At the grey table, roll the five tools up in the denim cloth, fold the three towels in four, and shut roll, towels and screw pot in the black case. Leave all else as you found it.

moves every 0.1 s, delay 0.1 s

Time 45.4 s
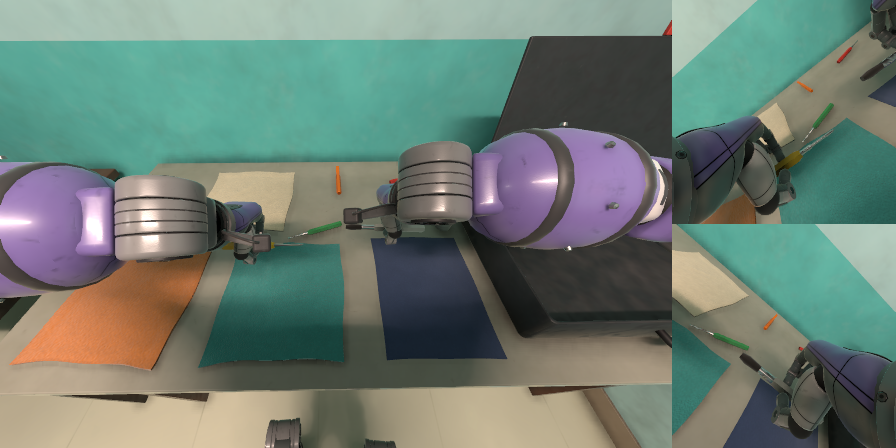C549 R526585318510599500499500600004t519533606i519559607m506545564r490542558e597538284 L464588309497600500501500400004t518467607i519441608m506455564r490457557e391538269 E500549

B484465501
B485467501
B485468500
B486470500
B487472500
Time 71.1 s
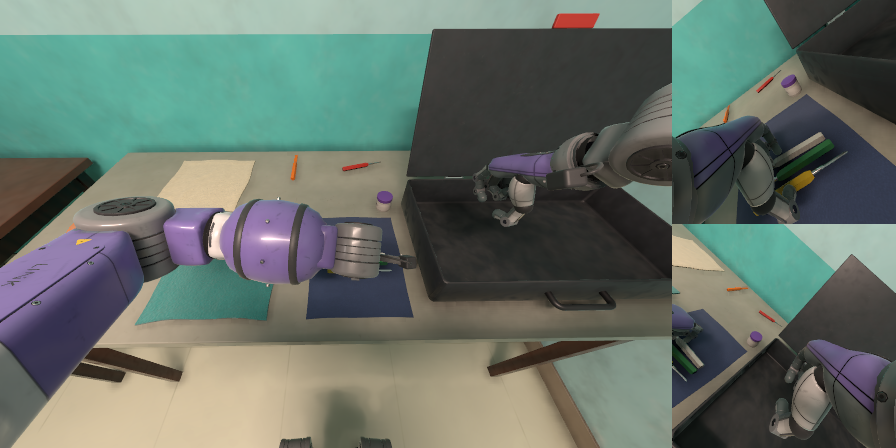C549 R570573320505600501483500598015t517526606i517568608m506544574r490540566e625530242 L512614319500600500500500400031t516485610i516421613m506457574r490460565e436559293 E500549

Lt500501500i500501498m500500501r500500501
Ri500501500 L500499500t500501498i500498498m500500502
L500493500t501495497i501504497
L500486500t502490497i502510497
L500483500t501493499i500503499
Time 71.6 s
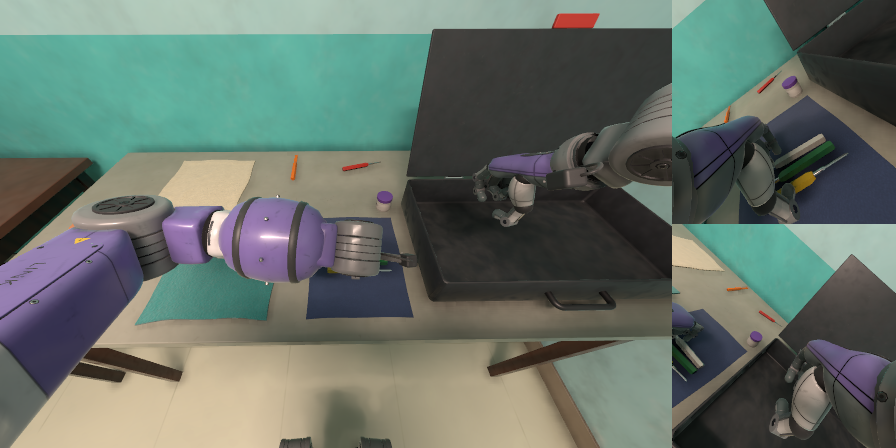C549 R570573320505600501483500598015t517526606i517569608m506544574r490540566e625530242 L512612319500600500500500400027t516482608i516424609m506457574r490460566e436558293 E500549

L500485500500501500500t500497499i500502499m500500499r500500499
R499500500501499499500 L499486501500505501500t499503499i500503499m500500501r500500501e495488503
R497501500501498498500 L499485501500511501500t500500499r500500501e490485503
R495501500500497498500 L497486501500514501500m500500501e486486501
R494501499500497498500 L495487502501514501500t501498500e483487499
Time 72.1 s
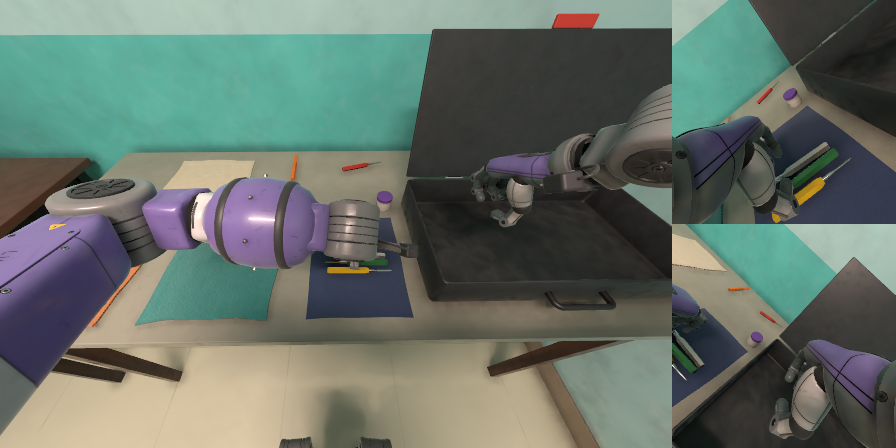C549 R569573320507600501481500598015t517526606i517569608m506544574r490540566e625530243 L512604320499600500489500401019t516478606i517431608m506457575r490460566e434553295 E500549

R491502500501497498500 L494486503501515501500i500501500m500500499r500500499
R489503500501497498500 L492487504500515501500t500497500i500504499m500500497r500500497
R487503500501497498500 L490488505500515500500t499500500i500501500m500500499r501500500
R485503499501497498500 L488488505500515500500t500498499i500502499r501500500
R482504499500497497500 L487488506500515501500t501499500i500498500m500500502r500500501
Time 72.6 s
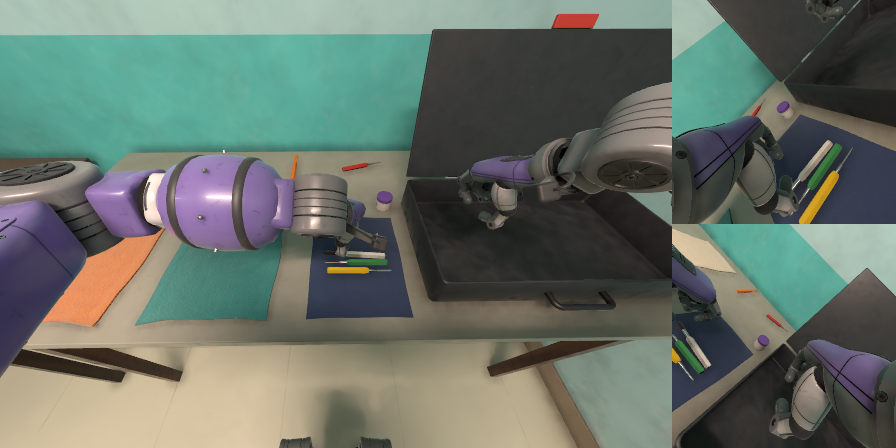C549 R564575320510599503475499597015t517526606i517569608m506544574r490540566e624530247 L507597322498600502461501408016t517476606i517433607m506457573r490460565e424546293 E500549

R481504499500497497500 L487489507500515501500t501499500
R480505500500497498500 L485490507500515501500t500500501
R478505499501497498500 L484490507500515501500i500500501e479486491
R476505499501497498500 L483491508500515501500e482486491
R478505499500497498500 L483492508500513501500e482489490
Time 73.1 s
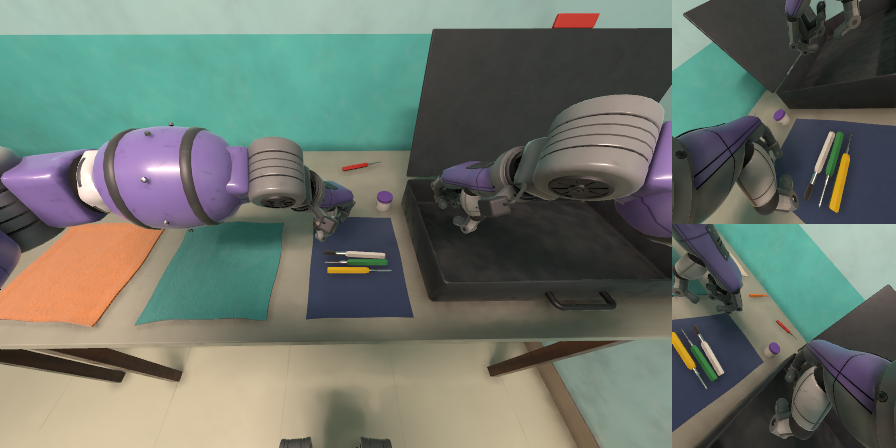C549 R553577320515599505470500595015t517526606i517569608m506544574r490540566e620532256 L500591325496600503437500422015t517475607i517432608m506457575r490460566e413539289 E500549

R486503500 L489494506500508500500
R495501500
hold
L500500500500500500500
hold
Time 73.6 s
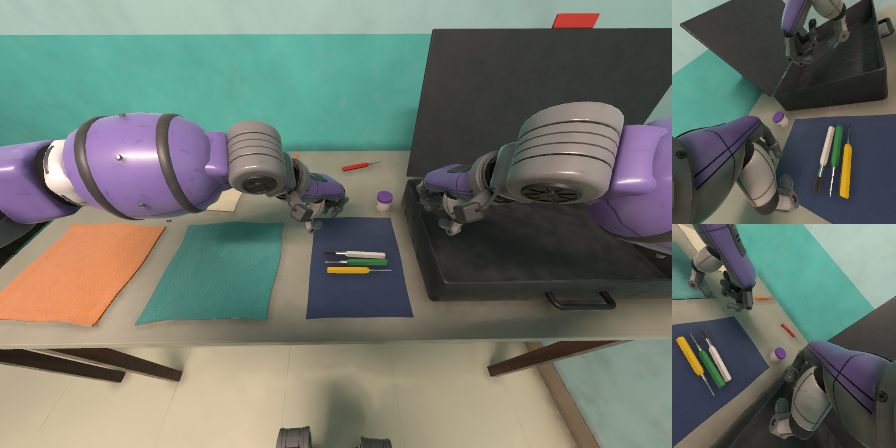C549 R548578320516599505468500595015t517526606i517569608m506544574r490540566e617533262 L496589327496600503429500429015t517475607i517432608m506457575r490460566e408536286 E500549

hold
hold
B504503500
B510509500
B517515500
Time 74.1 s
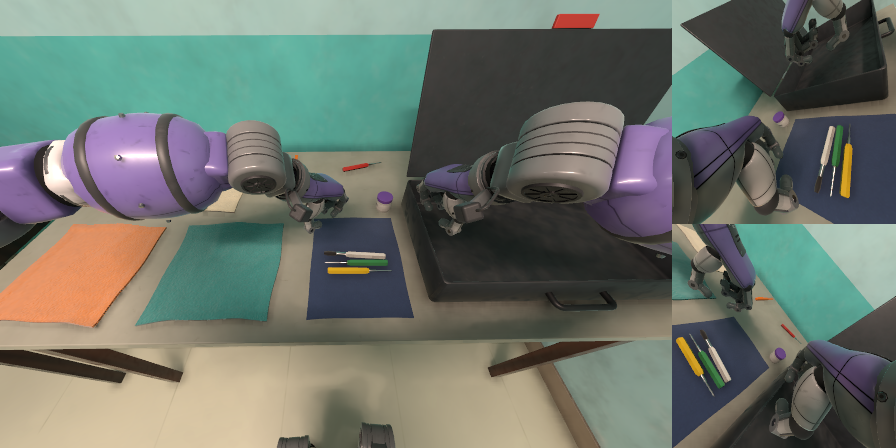C549 R548578320516599505468500595015t517526606i517569608m506544574r490540566e617533262 L495589327496600504429500429015t517475607i517432608m506457575r490460566e408537286 E500549

B523521500
B529525500
B533529500
B537532500
B539534499
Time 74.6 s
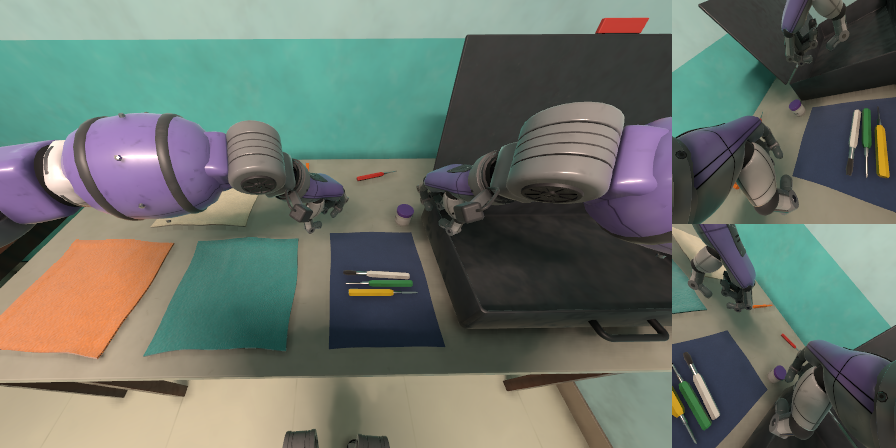C549 R548578320516599505467500595015t517526606i517569608m506544574r490540566e619533260 L496589327496600503429500429015t517475607i517432608m506457575r490460566e409536284 E500549

B540536499
B540535500
B538533500
B535531500
B531528500
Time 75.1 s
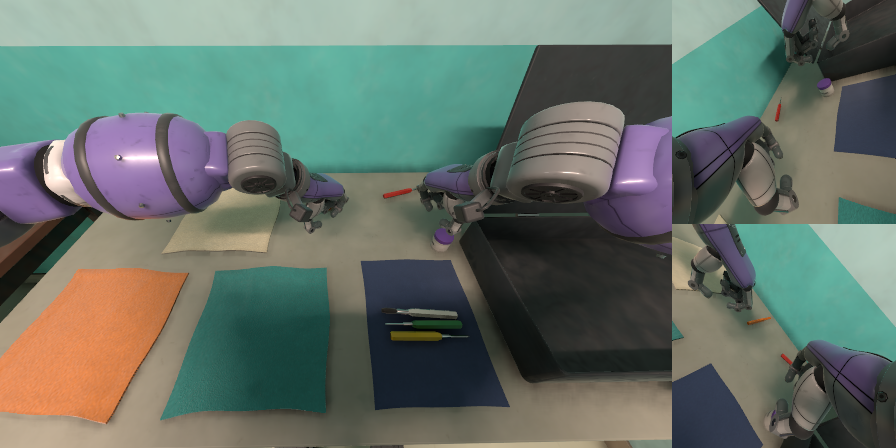C549 R548578320516599505468501595015t517526606i517569608m506544574r490540566e619533260 L496589327496600503429500429015t517475607i517432608m506457575r490460566e410536284 E500549

R500500499501500500500 B527524500
B522519500
R501500499 B515513500
B508507500
hold
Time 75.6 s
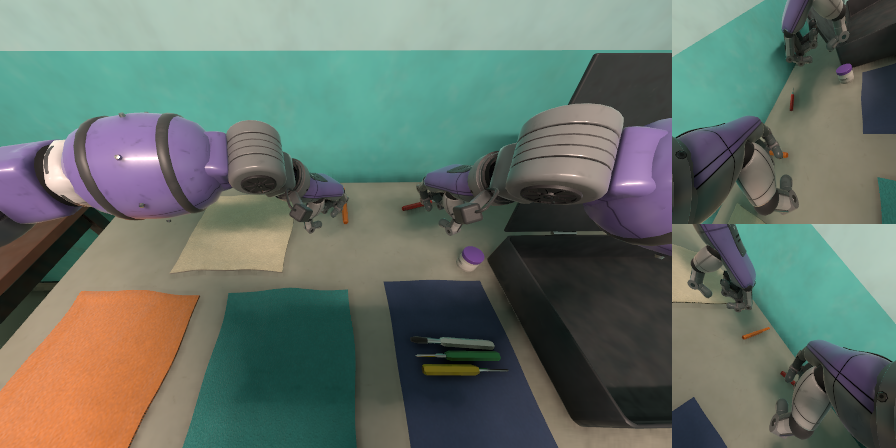C549 R548578320516598506468500595015t517526606i517569608m506544574r490540566e618533261 L496589327497600503429500429015t517475607i517432608m506457575r490460566e409536285 E500549

hold
hold
hold
hold
R500503500e500509500 L500503500e500512499
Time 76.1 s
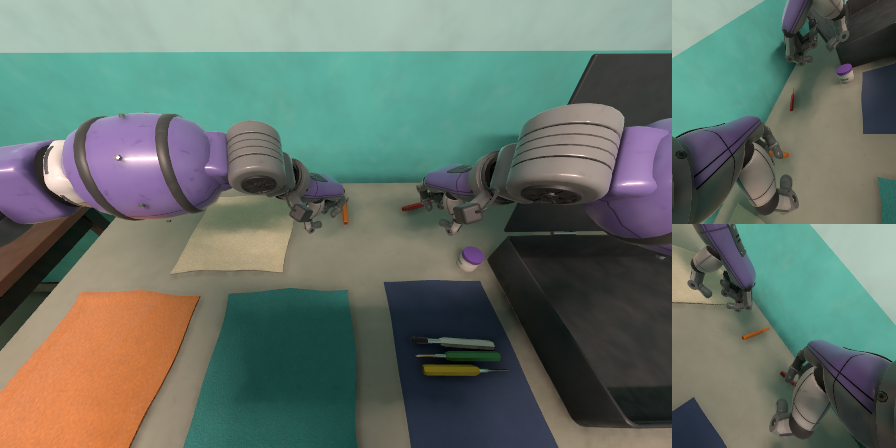C549 R548578320516598506468500595015t517526606i517569608m506544574r490540566e617533262 L496589327496600503429500429015t517475607i517432608m506457575r490460566e408536286 E500549

R500510500e498530501 L501510499e501538497
R500518500499500500500e496548502 L500518499499500500500e504559496
R500521500e494555502 L499521500e506564495
R500518500e493551502 L500518501e509558495
R500512500501500500500e492543502 L500512500501500500500e511548495
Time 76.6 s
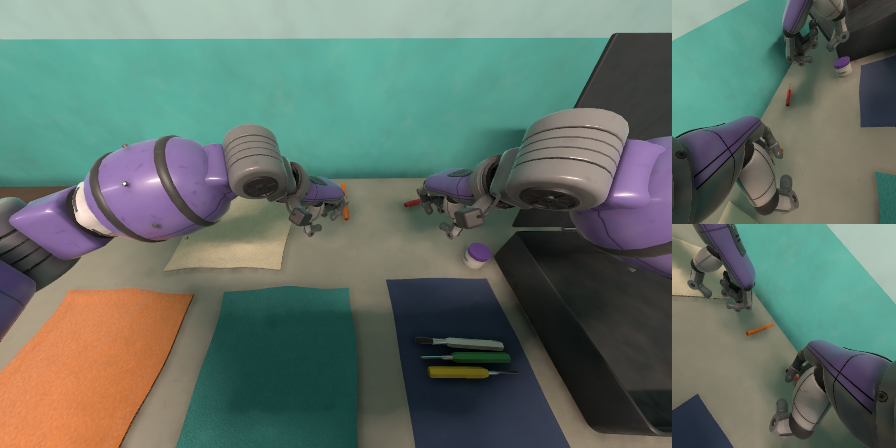C549 R548579318516599505467501595015t517526606i517569608m506544574r490540566e616543261 L496590325497600502429499429015t517475607i517432608m506457575r490460566e409551283 E500549

Re493528501 Le510531495
R500500500
hold
hold
hold
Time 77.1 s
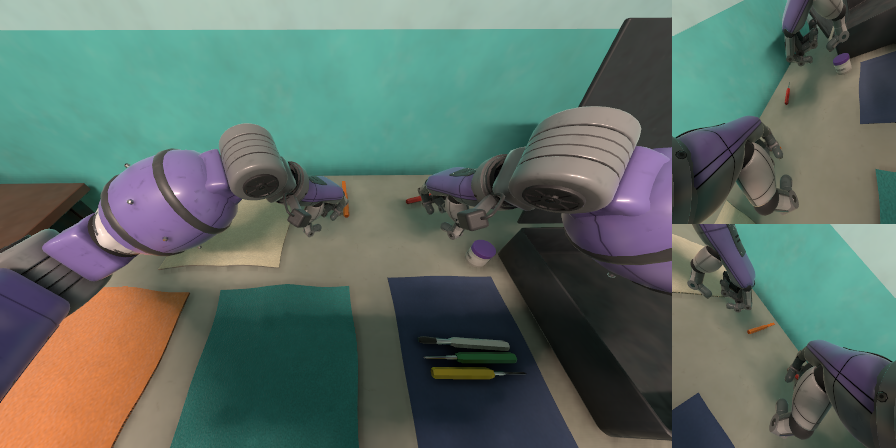C549 R548578317516599506467500595015t517526606i517569608m506544574r490540566e613553260 L496589325497600503429500429015t517475607i517432608m506457575r490460566e413562280 E500549

R500504514 L504500509501506500500
R501509529500500499500 L507501518501512500500
R501512534 L508502521501514501500
R501512532 L508503521501514501500
R502511531 L507503520501513500500
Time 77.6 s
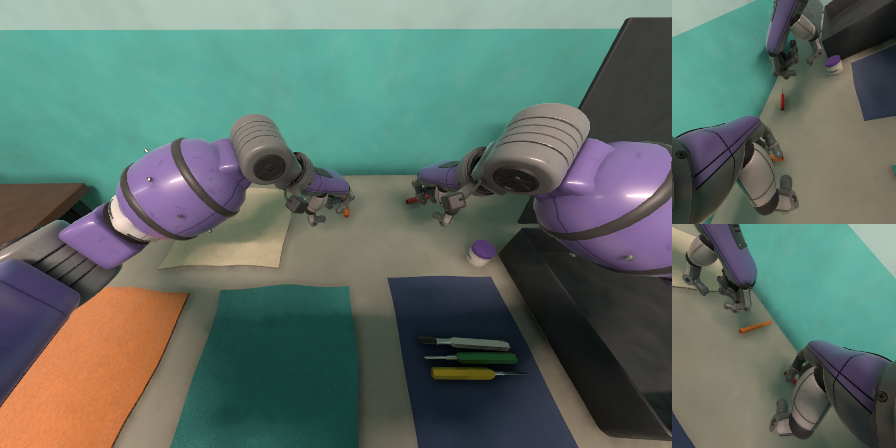C549 R548582329517598505467501595015t517526606i517569608m506544574r490540566e610556264 L498590332496600505418500442015t517475607i517432608m506457575r490460566e416561283 E500549

R503512530501499499500 L507504520501513500500
R503513529 L506505520501514500500
R503513528 L507506521502514500500
R503513527 L507506521502514500500
R505514527 L506506521501514501500
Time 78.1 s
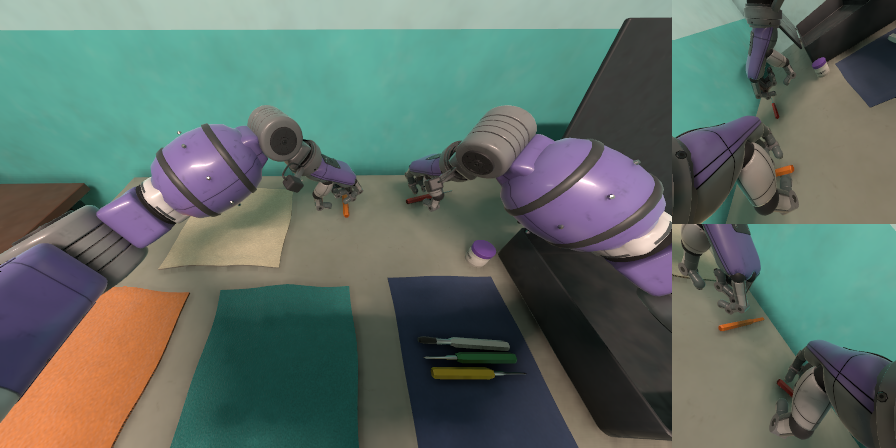C549 R550588345518598506467501594015t517526606i517569608m506544574r490540566e604559270 L502592343498600508406500465015t517475607i517432608m506457575r490460566e423559288 E500549

R508515526 L505507521501513501500
R510515524 L506509521501513500500
R514515523 L506512521501513500500
R517516522 L505512521502512500500
R520517522 L505514522502512500500
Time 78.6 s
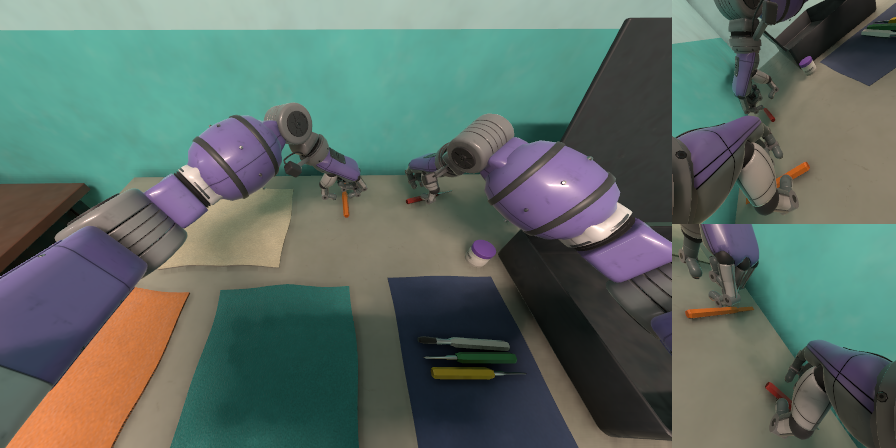C549 R556597358518598506467501594015t517526606i517569608m506544574r490540566e599561273 L506597355499600509401500490015t517475607i517432608m506457575r490460566e435557293 E500549

R519515520 L504514519501512500500
R512509512 L503508512
R504503503 L500503504501502501500
hold
hold
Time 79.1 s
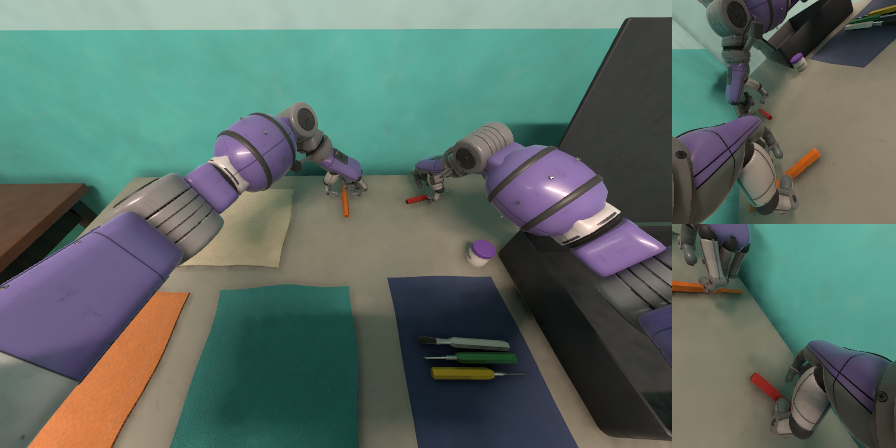C549 R562602365518598506467500594015t517526606i517569608m506544574r490540566e597562274 L507602361500599511400500503015t517475607i517432608m506457575r490460566e449554296 E500549

R500506501500501499500 L501506500500498500500
R501511502500502499500 L502512500500496500500
R500513502500502500500 L502514500500497500500
R500512501 L501513500500498500500
R500512500 L500511500
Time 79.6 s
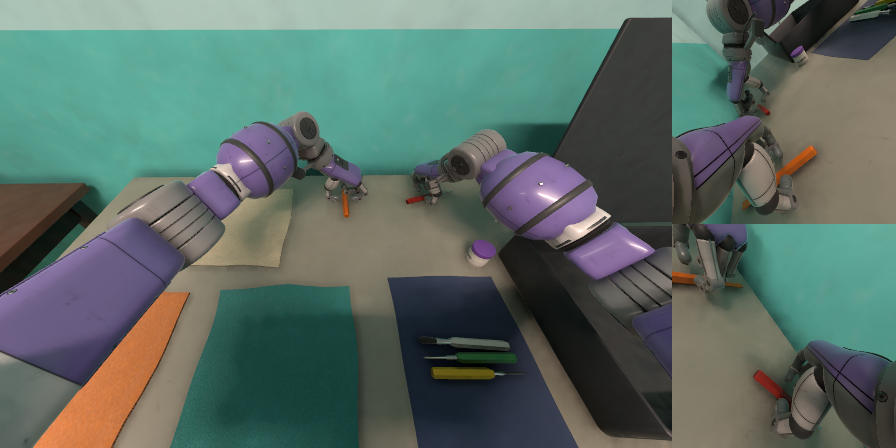C549 R562606366518598506469500595015t517526606i517569608m506544574r490540566e596563274 L508606361500599511400500499015t517475607i517432608m506457575r490460566e449556295 E500549

R500510500 L500509500
R500507500 L500507500
R500505500 L500505500
L500503500
Ri499500500
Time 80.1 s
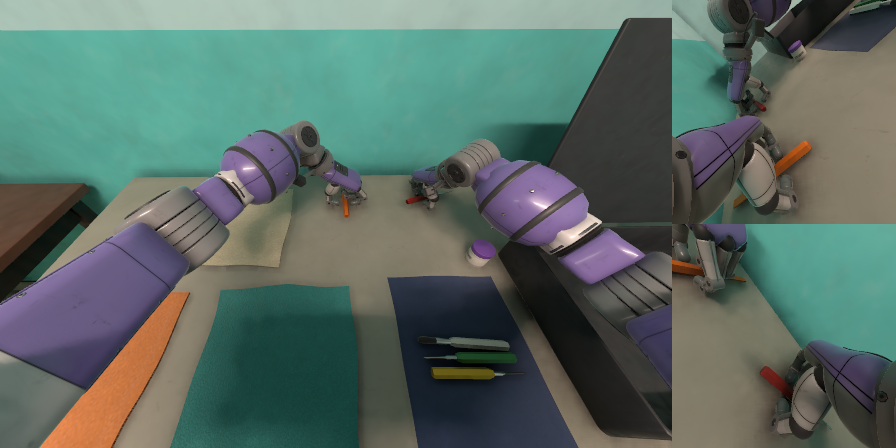C549 R562610366518598506469500595015t517526606i518568607m506544574r490540566e596565274 L508610362500599511400500499015t517475607i517432608m506457575r490460566e450558295 E500549

Li500499500
hold
Rt500503500i500498501 Lt500497500i500502501
Rt500505500i500496501 Lt500495500i500504501
hold
Ri500495500 Li500505501
Ri500495500 Lt500498500i500505501
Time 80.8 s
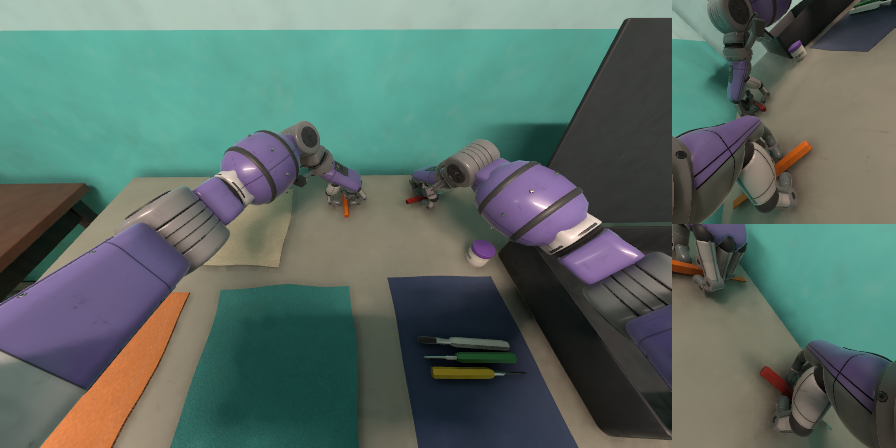C549 R562610366518598506469500595010t517530606i517565607m506544574r490540566e596565274 L508610362500599511400500499010t517471607i518435607m506457575r490460566e450558295 E500549

Rt500501500
Rt500502500i500496501 Lt500498500i500505500
Rt500503500i500496501 Lt501497500i501505500
Rt500501500i500500501 Lt500501499i500501499
Rt500501499i500499499m500500499r500500499 Lt501498498i501502499m500500498r500500499
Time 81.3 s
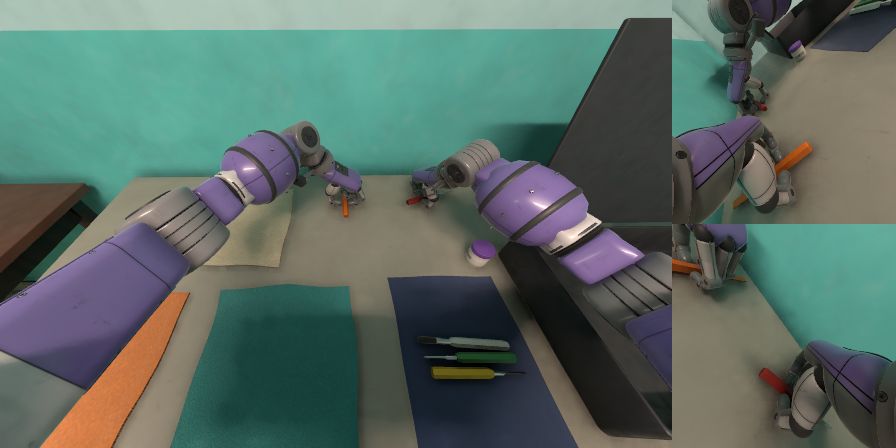C549 R562610366518598506469500595005t517532607i518560608m506544574r490540566e596565274 L508610362500599511400500499005t517468607i518441608m506457574r490460566e450558295 E500549

Rt501503498i501497498m500500497r500500497 Li500502498m500500497r500500497
Lt500496498i500503499m500500497
Rt501503499i501496499m500500497r500500497 Lt500497499i500504499m500500497r500500497
Rm500500497r500500497 Lm500500497r500500497
Rt500503499m500500497 Lm500500497
